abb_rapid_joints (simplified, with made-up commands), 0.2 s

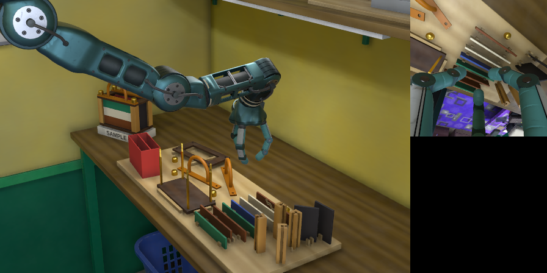R joints -10 51 45 33 -101 90, 604 136 192, 0 -12 -99, 28 -95 12, 39, tips 0 -31 152, 23 13 152, -23 13 152. Torso joints 766. Base. Camera 102 -1093 813, 27 88 -39, 95 -30 -1
MoveAbsJ [-10.1,51.2,45.5,33.5,-100.6,89.6], v10, fine, tool0;
g_MoveTo 38.7;
Set_thumb [0.0,-30.8,152.2];
Set_index [22.6,13.1,151.9];
Set_middle [-22.6,13.0,151.9];
Set_torso [766.1];
Set_base [0.0,0.0,0.0];

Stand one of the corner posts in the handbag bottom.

MoveAbsJ [-5.6,48.8,49.4,33.7,-98.5,94.3], v300, fine, tool0;
g_MoveTo 18.0;
Set_thumb [0.0,-20.1,148.1];
Set_index [8.9,5.5,145.3];
Set_middle [-9.4,5.4,145.3];
